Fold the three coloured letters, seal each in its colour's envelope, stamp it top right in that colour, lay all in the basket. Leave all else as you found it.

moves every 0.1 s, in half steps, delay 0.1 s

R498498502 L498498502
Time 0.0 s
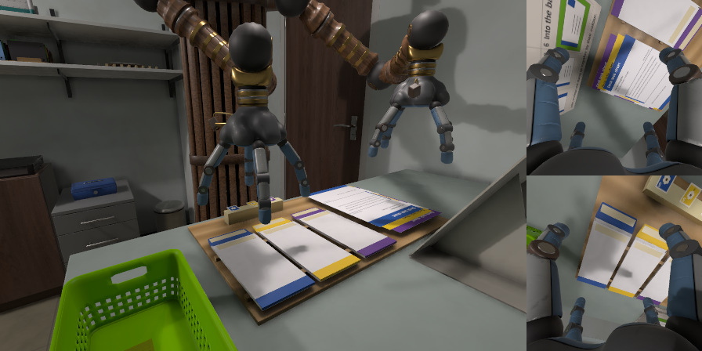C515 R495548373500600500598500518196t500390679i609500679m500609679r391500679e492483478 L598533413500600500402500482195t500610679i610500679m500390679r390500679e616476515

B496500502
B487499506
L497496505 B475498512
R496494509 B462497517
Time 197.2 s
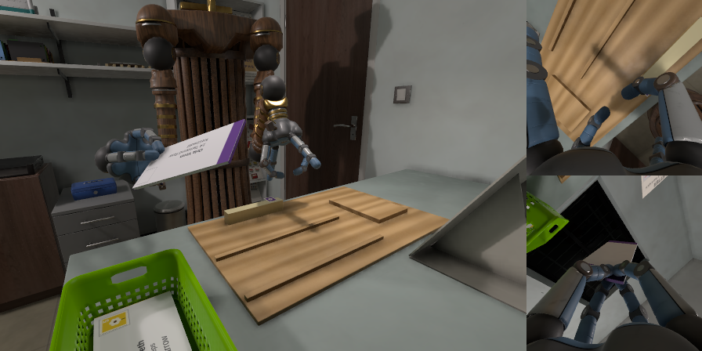C515 R444528379576486437503403525006t500487677i511497676m499512677r488502677e393561525 L519557434517594469410501456031t500528661i642500660m500478658r356500659e494553539

R500498502454508535500t496529477 L484510503507492505500
R503498504456508535500t496530477 L486510503505494505500
R503498504463508529500t496530477 L486512503503496504500
R501498504472506524500t496529478 L486512503503498504500
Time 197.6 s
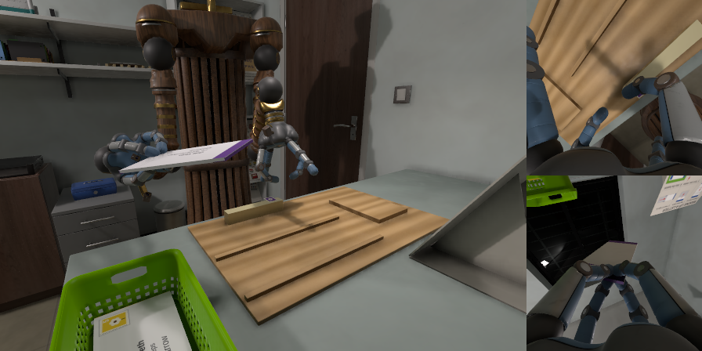C515 R444528379576486437530421554006t500487677i511497676m499512677r488502677e393561525 L515560434515596475413501451042t500531663i646500658m500470663r356500659e493552537

R501498504484502513500t496529477 L488512502502498502500
Rt496530477 L488510502
Rt496530477 L486512503500498502500
Rt496530477 L485512505500498502500
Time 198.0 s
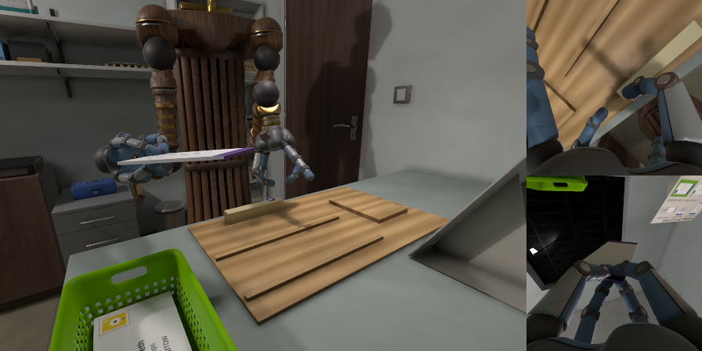C515 R444528379576486437537430561006t500487677i511497676m499512677r488502677e393561525 L512563434515596476414501450042t500531663i646500658m500470663r356500659e492552537

Rt496530477 L487512505500498500500
Rt496530477 L486512503500498500500
Rt496530477 L486510503500498502500
Rt496530477 L486510503500498502500
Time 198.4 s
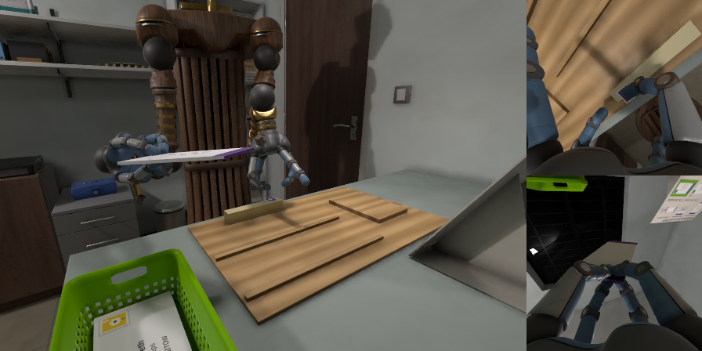C515 R444528379576486437537430561006t500487677i511497676m499512677r488502677e393561525 L509566435514596477415501448042t500531663i646500658m500470663r356500659e492553539

Rt496530477 L486512503500498502500
Rt496530477 L486510503
Rt496530477 L490508502500498500500
Rt496530477m507459464 L493508503
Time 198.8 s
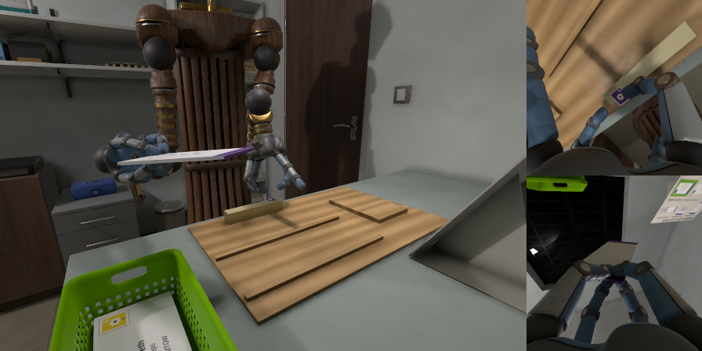C515 R444528379576486437537430561006t500487677i511497676m499512677r488502677e393561525 L506568435514597478415500447042t500531663i646500658m500470663r356500659e491553540

Rt496530477 L496504503
Rt496530477
Rt496530477
Rt496530477
Rt496530477
Rt496530477
R502496502t495530477
Rt495530477 L503500504
